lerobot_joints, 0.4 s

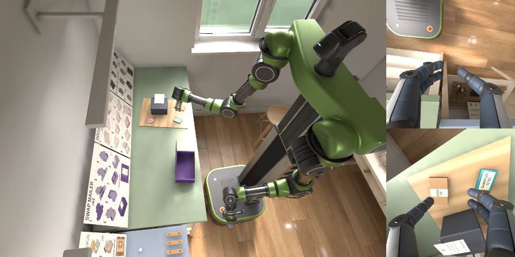R joints 34 9 79 -41 -82 -92, 419 -536 82, 3 -5 -100, 45 89 -3, 64, tips 0 -41 146, 12 40 147, -12 40 147. L joints -5 -25 101 -44 -84 -78, 270 288 24, -3 7 -100, 1 100 7, 26, tips 0 22 145, 12 -21 147, -12 -21 146. Torso joints 776. Base. Camera 591 453 1387, -15 -51 -85, -98 18 6
{"right_j1.pos": 33.6, "right_j2.pos": 8.8, "right_j3.pos": 79.3, "right_j4.pos": -41.4, "right_j5.pos": -81.9, "right_j6.pos": -92.4, "right_grip.pos": 51, "right_thumb_x.pos": 0.0, "right_thumb_y.pos": -41.2, "right_thumb_z.pos": 145.6, "right_index_x.pos": 11.5, "right_index_y.pos": 40.0, "right_index_z.pos": 146.9, "right_middle_x.pos": -11.5, "right_middle_y.pos": 40.0, "right_middle_z.pos": 146.7, "left_j1.pos": -5.3, "left_j2.pos": -25.4, "left_j3.pos": 101.1, "left_j4.pos": -44.0, "left_j5.pos": -84.2, "left_j6.pos": -77.9, "left_grip.pos": 21, "left_thumb_x.pos": 0.0, "left_thumb_y.pos": 21.8, "left_thumb_z.pos": 145.2, "left_index_x.pos": 11.5, "left_index_y.pos": -21.4, "left_index_z.pos": 146.9, "left_middle_x.pos": -11.5, "left_middle_y.pos": -21.3, "left_middle_z.pos": 146.4, "t1.pos": 776.1, "forward.pos": 0.0, "left.pos": 0.0, "turn_left.pos": 0.0}

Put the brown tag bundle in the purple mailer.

{"right_j1.pos": 38.7, "right_j2.pos": 11.2, "right_j3.pos": 74.1, "right_j4.pos": -39.8, "right_j5.pos": -78.9, "right_j6.pos": -89.4, "right_grip.pos": 51, "right_thumb_x.pos": 0.0, "right_thumb_y.pos": -41.5, "right_thumb_z.pos": 145.7, "right_index_x.pos": 11.5, "right_index_y.pos": 40.3, "right_index_z.pos": 146.9, "right_middle_x.pos": -11.5, "right_middle_y.pos": 40.3, "right_middle_z.pos": 146.7, "left_j1.pos": -4.9, "left_j2.pos": -25.4, "left_j3.pos": 100.4, "left_j4.pos": -44.6, "left_j5.pos": -85.1, "left_j6.pos": -76.9, "left_grip.pos": 21, "left_thumb_x.pos": 0.0, "left_thumb_y.pos": 21.9, "left_thumb_z.pos": 145.1, "left_index_x.pos": 11.5, "left_index_y.pos": -21.5, "left_index_z.pos": 146.9, "left_middle_x.pos": -11.5, "left_middle_y.pos": -21.6, "left_middle_z.pos": 146.7, "t1.pos": 776.1, "forward.pos": 0.0, "left.pos": 0.0, "turn_left.pos": 0.0}
